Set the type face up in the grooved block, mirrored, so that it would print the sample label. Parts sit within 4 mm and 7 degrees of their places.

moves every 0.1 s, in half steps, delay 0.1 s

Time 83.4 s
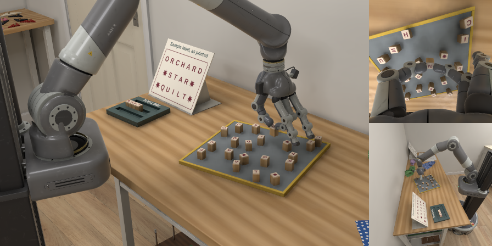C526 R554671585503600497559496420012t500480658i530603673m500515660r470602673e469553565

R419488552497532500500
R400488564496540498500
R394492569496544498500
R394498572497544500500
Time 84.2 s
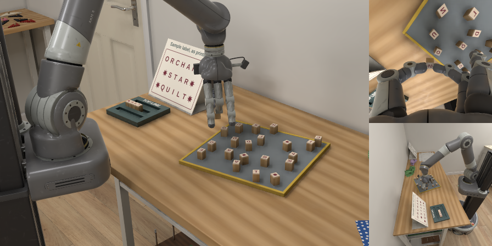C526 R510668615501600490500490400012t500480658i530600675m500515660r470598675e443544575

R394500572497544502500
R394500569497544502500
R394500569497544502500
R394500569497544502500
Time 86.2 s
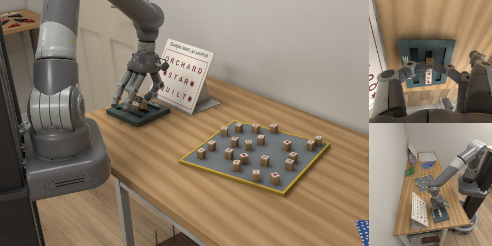C526 R454677653486598485431479430012t500480658i530600675m500515660r470598675e419552596

R500510500e489508512
R501506502e489506509
Re489506506
R501502502503500498500
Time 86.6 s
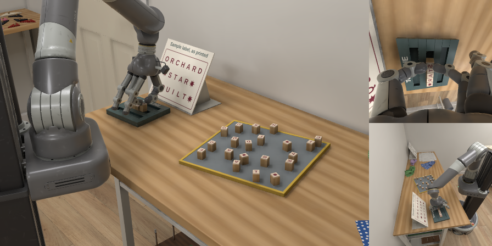C526 R455679653486598486431480430012t500480658i530600675m500515660r470598675e417554598

R499504498509500493500e473494491
R495508497514500486500e453486483
R492508496516500482500e450486479
R493508495514500486500e455488479
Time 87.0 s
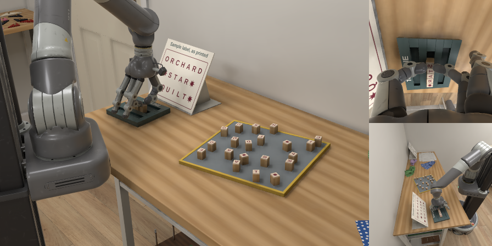C526 R454680653495600495430493429011t500480658i530600675m500515660r470598675e409551595

R496506495508500491500
hold
hold
hold
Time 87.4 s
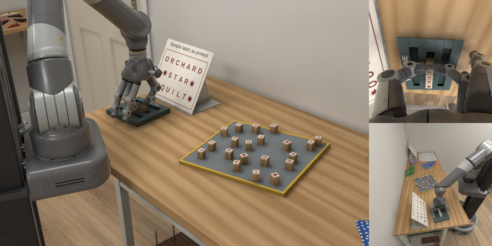C526 R454681653499600498430498429011t500480657i530600675m500515660r470598675e405551593

Rt500502499m500496498
Rt500501500m500499500
Rt500498500m500502500
Rt500497500m500503500
Rt500496500m500504500
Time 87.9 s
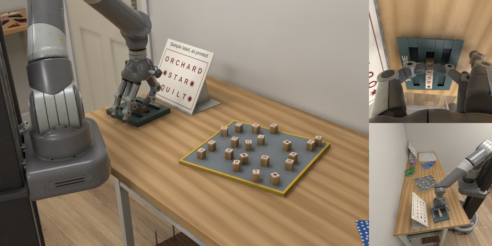C526 R454681653499600498430498429012t500480657i530600675m500516660r470598675e405551594

hold
Ri500503498m500503500r500503498
Rt500500501i500514491r500515491
R500492500i500515490m500501500r500516490
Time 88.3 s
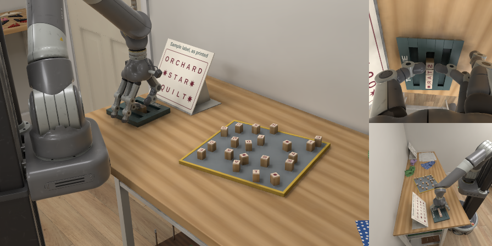C526 R454681653499600498430498429020t500477658i530604672m500520660r470602673e405551594

R500482500i500516489r500516489e485500497
R502470499i500513490r500514490e480498491
R499460498i500509492r500511492e489490483
R506462495500498500500i500506495r500506495
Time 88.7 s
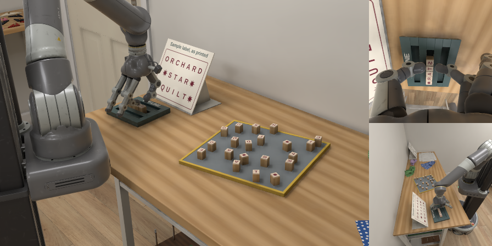C526 R454674653499600498430498429020t500477658i530621660m500520660r470622659e402549591

R520476487500492500500r500502498
R540488473498484501500
R568490453498476501500r500501499
R588490440500468500500
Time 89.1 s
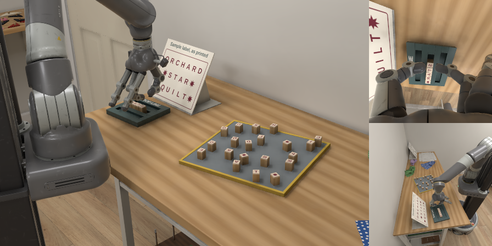C526 R460671648499600498436498423020t500477658i530625657m500520660r470624658e405547589

R600490433500464500500
R605494429498462501500
R606498428498462501500
R603498428500462500500
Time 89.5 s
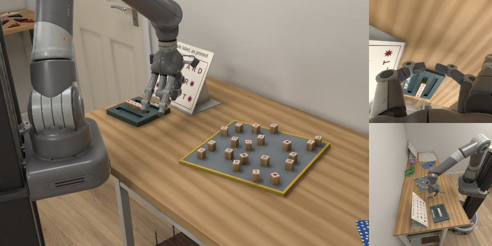C526 R482669633498600497461497408020t500477658i530625657m500520660r470624657e418544585

R603498428499462498500
R605500429499462498500
R606500431499462498500
R605500429499462498500
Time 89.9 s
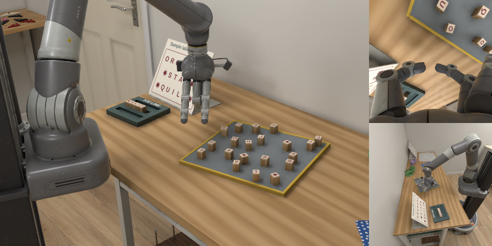C526 R506669617499600497490497401020t500477658i530625657m500520660r470624657e431545583

R603500428500462500500
R603500428500462500500
R606500428500462497500
R606498428500462497500
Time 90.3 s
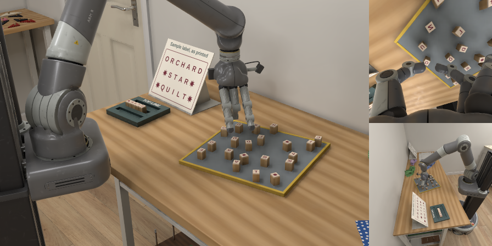C526 R529669601500600496520496402020t500477658i530625657m500520660r470624657e446548581

R603498428499462498500
R600502430499464498500
R596506434502466499500
R582508445502470499500
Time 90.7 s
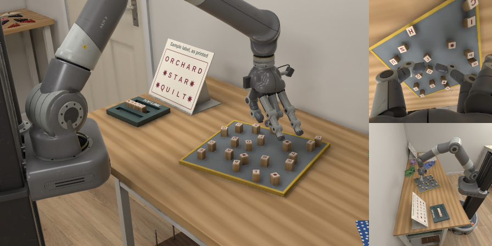C526 R554670583501600496550496413020t500477658i530625657m500520660r470624657e466556575

R562510458500478497500
R537512476500486497500
R517512489
R506508495500498497500
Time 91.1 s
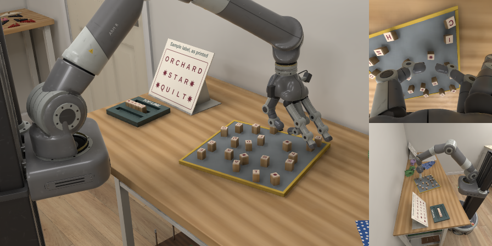C526 R564672576502600497560496420020t500477658i530625657m500520660r470624657e474560573

hold
R500500500500500500500
hold
hold
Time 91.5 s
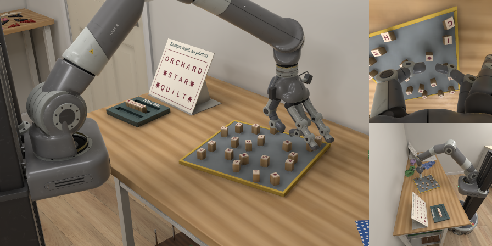C526 R564673576503600497560496420020t500477658i530625657m500520660r470624657e474560572

R502518503
R504536505500498500500
R502538503
R501524502
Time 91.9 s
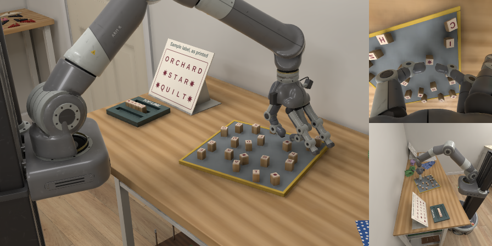C526 R565678577502600497561496421020t500477658i530625657m500520660r470624657e475562573

R500512500
R500508500t500505500m500496500
Rm500495500
Rt500505499m500495500
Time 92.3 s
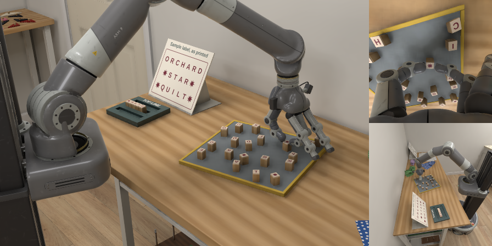C526 R565681577502600497561496421016t500479658i530625657m500519660r470624657e477564574

Rt500504500m500495500
Rt500500499m500498499
Rt500501498i500498502m500496497r500497503
Rt500503497i500493506m500493496r500493506
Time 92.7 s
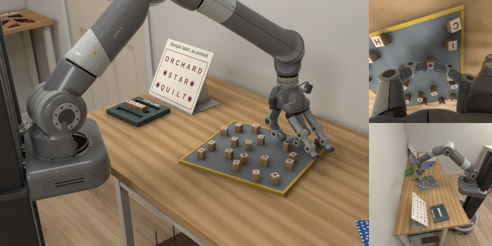C526 R565680577503600497561496421012t500481659i530625657m500516660r470624657e477564574

Rt500504497i500493506r500493506
R500498500t500505497i500492506m500493497r500492506
R502490499i500492506r500492506
R502478499i500492506r500492506
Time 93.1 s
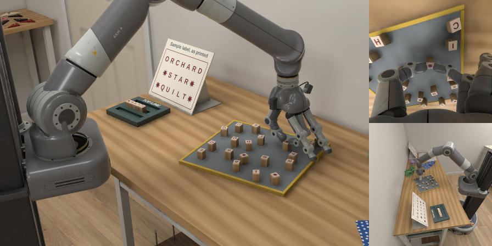C526 R565680577503600497561496421012t500481658i530615665m500516660r470615665e477563574

R500462500i500492505m500492496r500492505
R497454502i500492505r500492505
R488464510500494500500i500493504r500493504
R472480520499488498500i500492504r500492504
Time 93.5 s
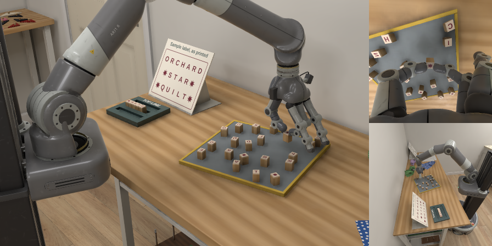C526 R565672577503600497561496421012t500481658i530606671m500516660r470606671e474561573

R446488535497476500500
R423488551497466500500i500494503r500494503
R408490561499458498500i500494503r500494503
R399492566499454498500
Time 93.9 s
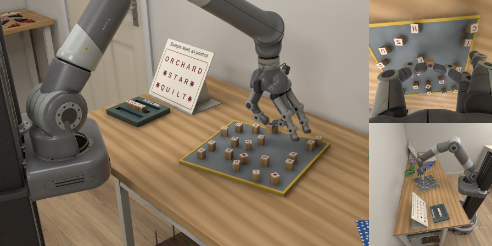C526 R548669588505600497579494439012t500481658i530597675m500516660r470597675e461551572

R397496567496454498500
R397498567496456498500
R397500570499454498500
R397500567499454498500
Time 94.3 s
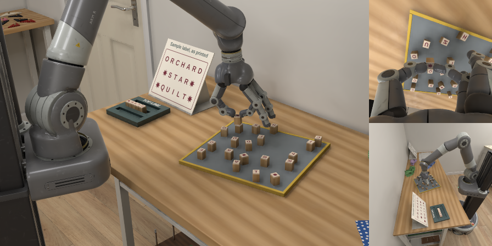C526 R526669603509600497595491472012t500481658i530595676m500516660r470595677e446543570

R397500567499454498500
R398500568500454500500
R399500566500454500500
R397500567502454499500
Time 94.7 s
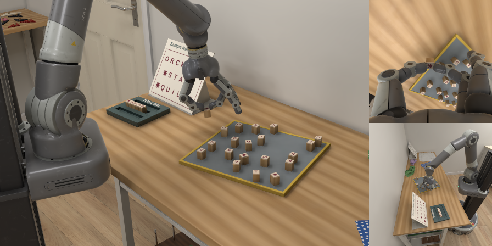C526 R503669619511599500599489507012t500481658i530595676m500516660r470595677e436539567

R397500567500456497500
R399500566500456497500
R399500566502454499500
R400500567502454499500
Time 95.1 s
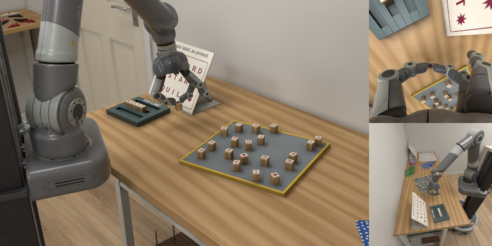C526 R483669632513599504592486537012t500481658i530595676m500516660r470595677e431538567

R405502563502456499500
R411506558503460500500
R431510545503468500500
R453512530503478500500
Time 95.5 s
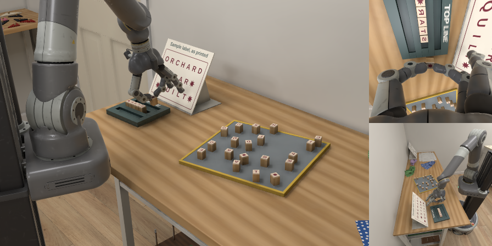C526 R462669646512599510575485564012t500481658i530595676m500516660r470595677e426538568

R473512517501488502500
R488510507e493504511
R497506502
hold
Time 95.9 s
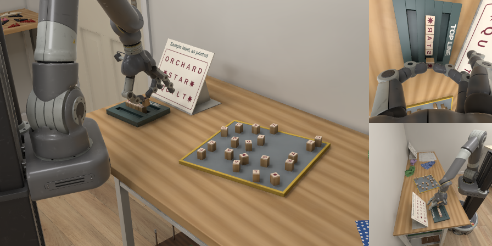C526 R457672650511599511570484570012t500481658i530595676m500516660r470595677e425539572

hold
hold
hold
R500514497505498496500
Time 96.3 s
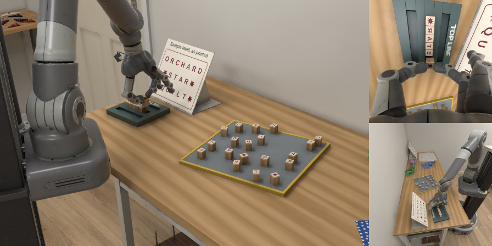C526 R457672649511599511570484570012t500481658i530595676m500516660r470595677e425539572

R498528497508498491500
R497528500
R496520501
R500512500502502499500
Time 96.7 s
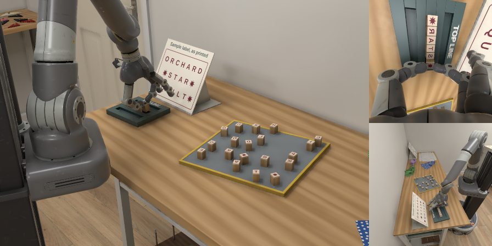C526 R457678649515598514568479570012t500481658i530595676m500516660r470595677e424539574

R499506498
R498502497500500500500
R498502497497498502500
R503506500492500509500
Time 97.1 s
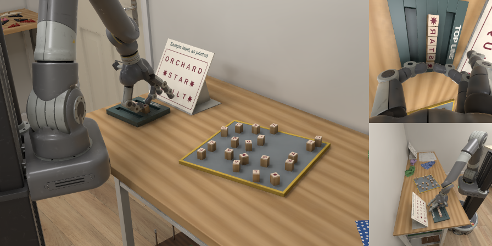C526 R456679649514598514569480570012t500481658i530595676m500516660r470595677e424540574

R505508503486500514500
R505510506484500515500
R505508506487500516500
R504504505492500509500
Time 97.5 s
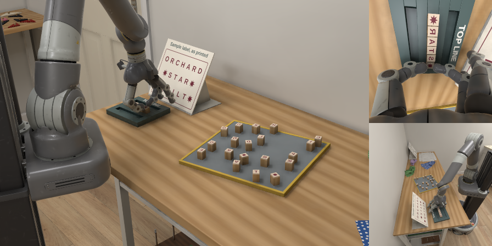C526 R457680650504600504570495571012t500481658i530595676m500516660r470595677e430543580

hold
R500500500500500500500
hold
Rt500504498m500494497
Rt500501499m500498499
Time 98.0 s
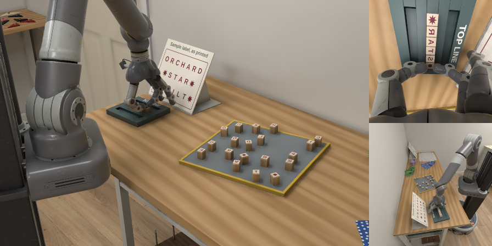C526 R457681650502600502570497571012t500481658i530595676m500516660r470595677e430544581

Rt500499500m500501500
Rt500498500m500502500
Rt500496500m500504500
Rt500497500i500511494m500504500r500511494
Ri500517491r500517491
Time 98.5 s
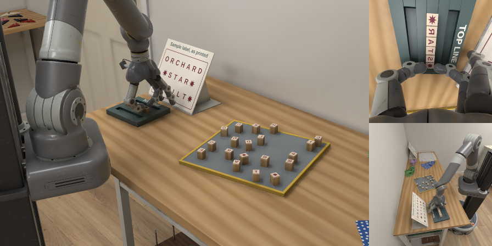C526 R457681650502600502570497571018t500478658i530597675m500519660r470597676e430544581

Ri500520488r500517490
R500498500i500516489r500516489
R500488500i500512490r500513490
R500474500i500509493r500511492
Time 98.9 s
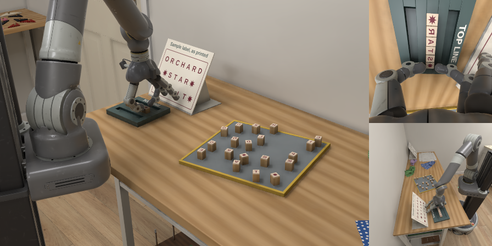C526 R457680650502600502570497571020t500477658i530617663m500520660r470616664e430544581

R500464500i500506495
R502460499500502500500
R511468488498510501500r500501499
R525480477498522501500i500502498
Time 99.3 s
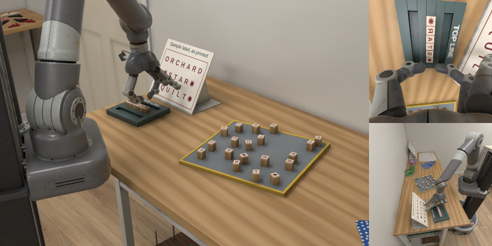C526 R458672649502600502573497569020t500477658i530622659m500520660r470623658e429541576

R550486457500542500500
R572488437500560500500
R585492424500572500500
R592496419500578500500
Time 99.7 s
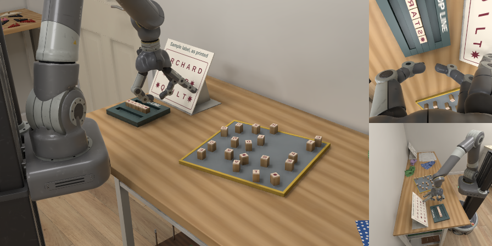C526 R473669636503600501595497532020t500477658i530622659m500520660r470623658e430539570

R595498417499580498500
R595498417499582498500
R595500417499580498500
R596502415499580498500
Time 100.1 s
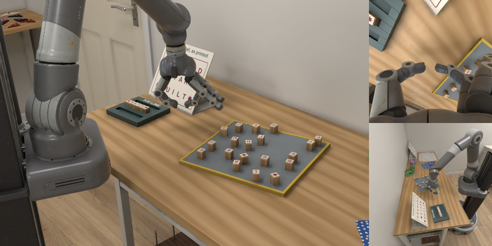C526 R494669617503600499595497470020t500477658i530622659m500520660r470623658e434538566

R595500417499580498500
R595500417499580498500
R596500418499580498500
R596500418499580498500
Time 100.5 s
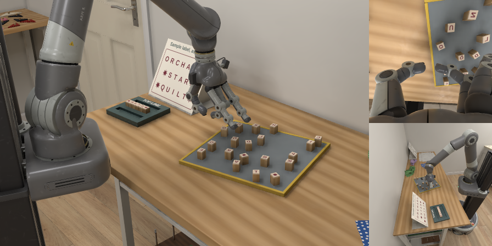C526 R515669599502600497559496419020t500477658i530622659m500520660r470623658e441541568

R591502422499576498500e541524526
R581504428499568498500
R565508443499554498500
R544512459499538498500
